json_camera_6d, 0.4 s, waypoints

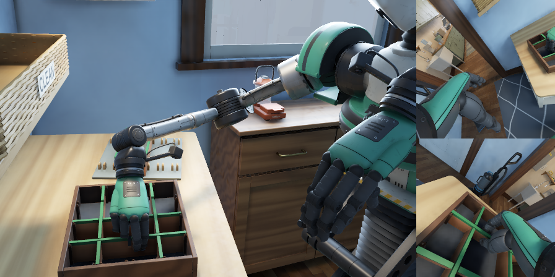R -145 219 833, -5 95 32, 21 32 -92, 1, tips 14 38 124, 22 54 125, 8 54 126, -10 43 56, -22 41 51. L 174 94 517, -4 92 39, 87 -16 46, 96, tips 15 12 123, 21 -106 124, 4 -106 125, -13 -107 122, -28 -104 102. Camera 569, 4 -92 -38
{"right": {"position": [-0.145, 0.219, 0.833], "rotation": [0.977, -0.021, 0.210, 0.206, 0.320, -0.925], "gripper": 0.001, "thumb": [0.014, 0.038, 0.124], "index": [0.022, 0.054, 0.125], "middle": [0.008, 0.054, 0.126], "ring": [-0.010, 0.043, 0.056], "little": [-0.022, 0.041, 0.051]}, "left": {"position": [0.174, 0.094, 0.517], "rotation": [-0.488, -0.362, 0.795, 0.872, -0.158, 0.463], "gripper": 0.096, "thumb": [0.015, 0.012, 0.123], "index": [0.021, -0.106, 0.124], "middle": [0.004, -0.106, 0.125], "ring": [-0.013, -0.107, 0.122], "little": [-0.028, -0.104, 0.102]}}

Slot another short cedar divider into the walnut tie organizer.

{"right": {"position": [-0.145, 0.205, 0.826], "rotation": [0.979, -0.011, 0.204, 0.197, 0.311, -0.930], "gripper": 0.006, "thumb": [0.014, 0.035, 0.125], "index": [0.021, 0.056, 0.125], "middle": [0.009, 0.056, 0.126], "ring": [-0.010, 0.042, 0.057], "little": [-0.021, 0.041, 0.051]}, "left": {"position": [0.174, 0.093, 0.517], "rotation": [-0.489, -0.353, 0.798, 0.872, -0.156, 0.465], "gripper": 0.096, "thumb": [0.015, 0.012, 0.123], "index": [0.021, -0.106, 0.124], "middle": [0.004, -0.106, 0.125], "ring": [-0.013, -0.107, 0.122], "little": [-0.028, -0.104, 0.102]}}
